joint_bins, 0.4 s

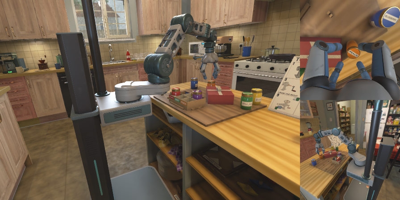R joints 26 -45 37 72 3 66 7, 674 80 138, 8 1 -100, 98 16 8, 69, tips 0 -44 157, 44 0 157, 0 44 158, -44 0 157. Torso joints 580. Base. Camera -132 -802 365, 34 88 -32, 92 -38 -6

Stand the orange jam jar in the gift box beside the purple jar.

121 137 139 115 128 129 125 109 128 128 128 128 128 128 128 128 128 128 128 128 128 128 128 128
